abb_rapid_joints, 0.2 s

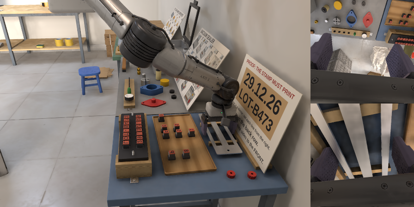R joints 49 44 -80 66 70 -61 111, 527 -383 25, 0 0 -100, -100 -6 0, 94. L joints 97 8 -82 97 98 -98 90, 444 -63 483, 0 0 -100, 0 -100 0, 94. Torso joints 416. Base. Camera 274 -1141 546, 3 88 -48, 100 -3 0
T_ROB_R: MoveAbsJ [48.8,44.0,-80.4,65.8,70.0,-60.9,111.3], vmax, fine, tool0;
T_ROB_R: g_MoveTo 94.0;
T_ROB_L: MoveAbsJ [97.1,8.5,-81.9,97.1,98.2,-98.1,89.7], vmax, fine, tool0;
T_ROB_L: g_MoveTo 94.0;
Set_torso [416.5];
Set_base [0.0,0.0,0.0];

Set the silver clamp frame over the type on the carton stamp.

T_ROB_R: MoveAbsJ [49.5,44.0,-81.7,65.7,70.7,-60.3,111.5], vmax, fine, tool0;
T_ROB_R: g_MoveTo 90.0;
